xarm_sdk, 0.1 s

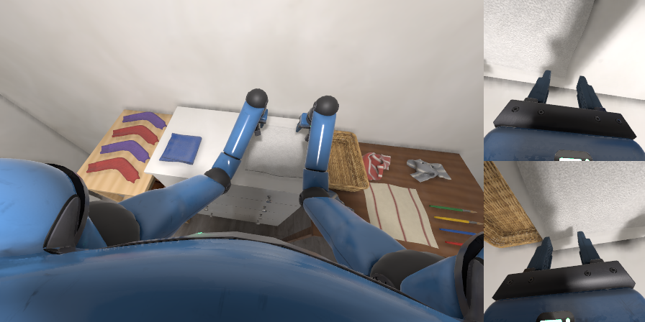R 655 -207 473, 38 0 -92, 0 100 0, 50. L 656 28 473, 38 0 -93, 0 100 0, 52. Base. Head 9 59. Camera 97 10 1058, 50 8 -86, 15 -99 0
right.set_servo_cartesian([654.8, -206.9, 472.8, -179.9, 22.4, 179.8])
right.set_gripper_position(450)
left.set_servo_cartesian([655.9, 27.6, 472.6, 179.9, 22.2, -180.0])
left.set_gripper_position(466)
base.move(0.0, 0.0, 0.0)
head.move(8.5, 59.4)

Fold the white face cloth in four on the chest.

right.set_servo_cartesian([685.8, -217.7, 460.7, -179.8, 18.9, 179.8])
left.set_servo_cartesian([688.9, 16.1, 459.4, 179.9, 18.6, -180.0])
base.move(0.0, 0.1, 0.0)
